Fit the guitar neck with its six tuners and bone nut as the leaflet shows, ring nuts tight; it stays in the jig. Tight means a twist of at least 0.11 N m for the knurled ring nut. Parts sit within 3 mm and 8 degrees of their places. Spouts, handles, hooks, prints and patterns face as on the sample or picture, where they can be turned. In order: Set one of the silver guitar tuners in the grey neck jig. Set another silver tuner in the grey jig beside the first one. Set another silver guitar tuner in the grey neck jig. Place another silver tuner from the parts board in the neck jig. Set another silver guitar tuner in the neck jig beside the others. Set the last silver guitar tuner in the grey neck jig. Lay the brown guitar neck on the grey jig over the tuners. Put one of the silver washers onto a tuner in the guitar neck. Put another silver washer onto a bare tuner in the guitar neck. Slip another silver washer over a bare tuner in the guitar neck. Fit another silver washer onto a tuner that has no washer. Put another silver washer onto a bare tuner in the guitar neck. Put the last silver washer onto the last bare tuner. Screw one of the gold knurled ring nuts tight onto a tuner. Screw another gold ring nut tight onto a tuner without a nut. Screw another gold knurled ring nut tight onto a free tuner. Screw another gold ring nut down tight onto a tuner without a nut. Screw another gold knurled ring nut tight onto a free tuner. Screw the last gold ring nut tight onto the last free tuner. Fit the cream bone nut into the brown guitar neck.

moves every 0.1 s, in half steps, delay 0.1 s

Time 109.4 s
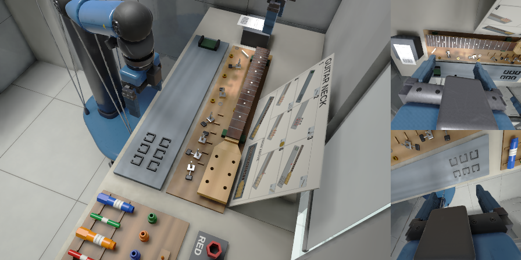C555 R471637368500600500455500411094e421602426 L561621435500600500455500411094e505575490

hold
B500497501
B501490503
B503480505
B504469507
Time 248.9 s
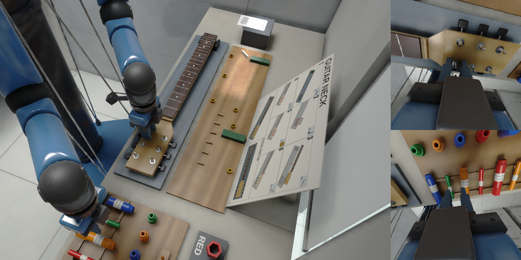C555 R447666297500600500465500406023e403627361 L469673368500600500465500406024e442622442

L534466515500486500500
L562472528500472500500
L587482538500462500500
L600494543500458500500
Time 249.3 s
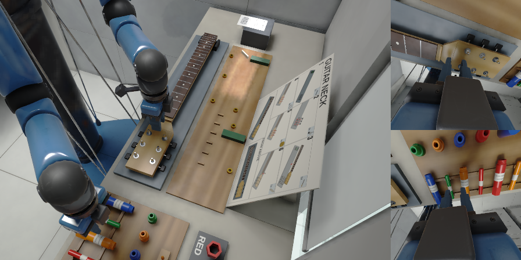C555 R447666297500600500465500406023e403627361 L479666372500600500480500402024e445622443

L604500546500456500500
L606500545500454500500
L606500545502454499500
L604500546502456499500
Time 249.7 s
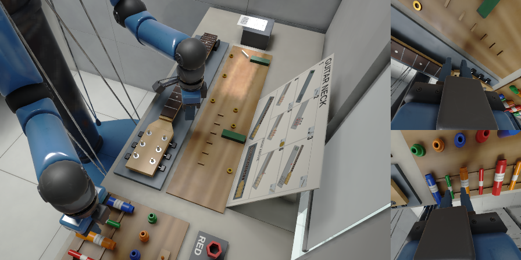C555 R447666297500600500465500406023e403627361 L502666382499600500515500401024e453621444

L604498546499456498500
L604498546499454498500
L602502547502456499500
L596508543502460499500
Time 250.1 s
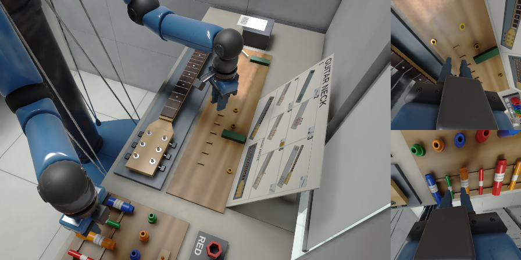C555 R447666297500600500465500406023e403627361 L526666392499600500548500412024e464617444

L572522530499470498500
L544536519499480498500
L520540508
L505532502
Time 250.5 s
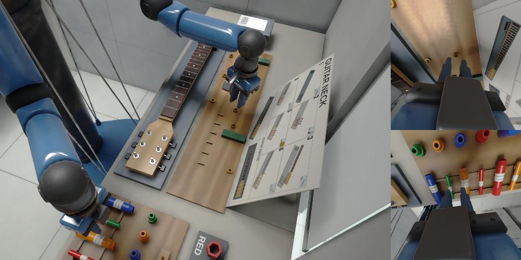C555 R447666297500600500465500406023e403627361 L540672398499600500565500424024e473613444

L500518500
L498506501500500500500
hold
hold
hold
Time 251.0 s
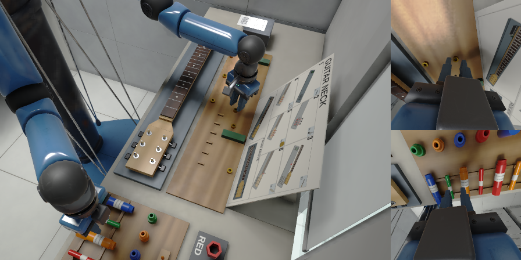C555 R447666297500600500465500406023e403627361 L540676399499600500565500424024e474612444

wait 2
L500514500
L500528500
L498528501
L498520501
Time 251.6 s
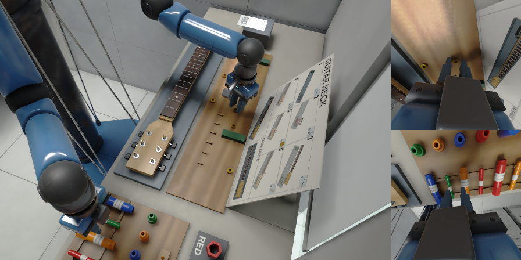C555 R447666297500600500465500406023e403627361 L540679399499600500565500424024e474612443

L500512500
hold
hold
hold
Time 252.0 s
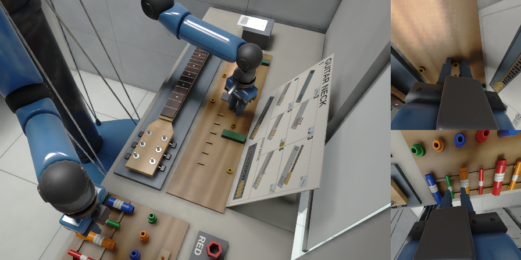C555 R447666297500600500465500406023e403627361 L540682399500600500565500424024e474612443

L498500501500498500477
hold
hold
L500498500
hold
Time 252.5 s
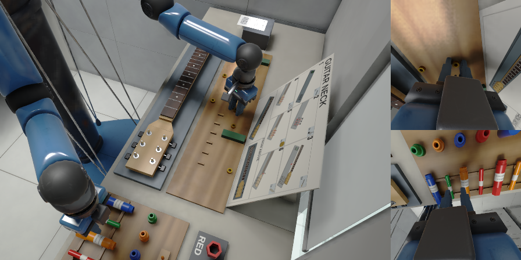C555 R447666297500600500465500406023e403627361 L539682399500600500565500424024e474612443

hold
hold
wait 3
L500480500
L499460498
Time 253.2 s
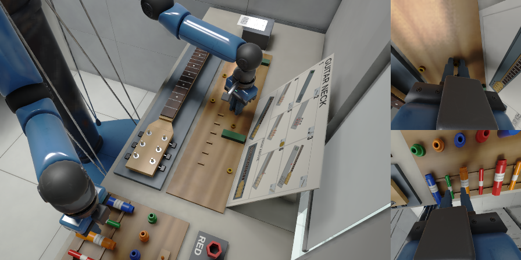C555 R447666297500600500465500406023e403627361 L539682399500600500565500424015e474612443

L494442496500498500500
L482430491500492500500
L458438476500478500500
L430456460500464500500
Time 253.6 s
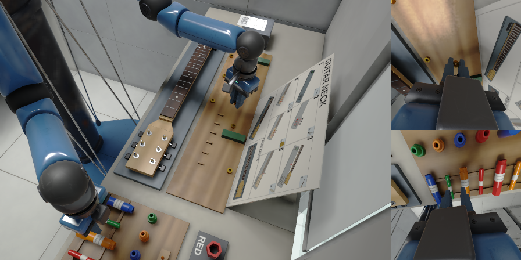C555 R447666297500600500465500406023e403627361 L538670398500600499568500426015e472613444

L411476447501454502500
L401492441501450502500
L398498440500448500500
L396500441500446500500
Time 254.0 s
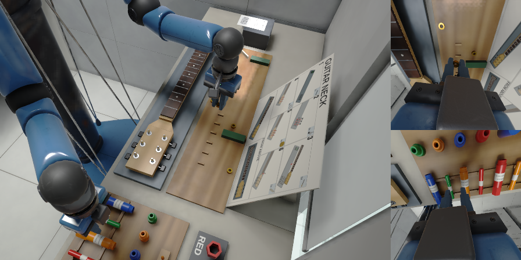C555 R447666297500600500465500406023e403627361 L520664387500600500588500452015e463617442

L398500440498446501500
L398500440498446501500
L402500443501448502500
L411500447501454502500
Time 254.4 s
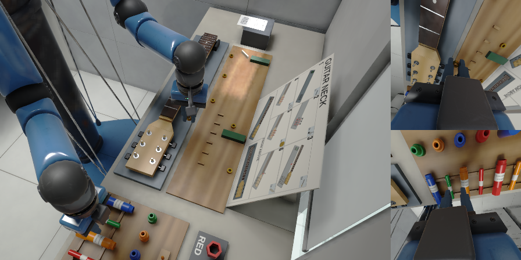C555 R447666297500600500465500406023e403627361 L497664373501600500600499491015e453619439

L433500461498464501500
L458500476498476501500
L481500489
hold
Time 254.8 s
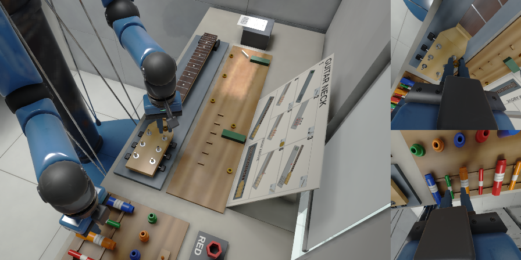C555 R447666297500600500465500406023e403627361 L481664364500600500598500519015e448619436

L500500500
hold
hold
hold
hold
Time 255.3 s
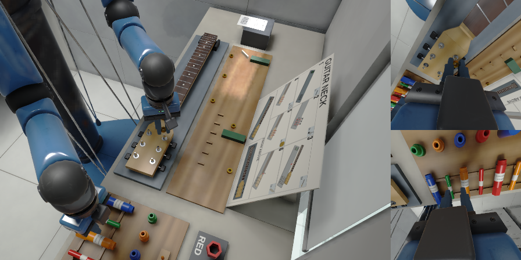C555 R447666297500600500465500406023e403627361 L481664364500600500598500519015e448619436

L501506497
L500512496
L500516496
L501518497
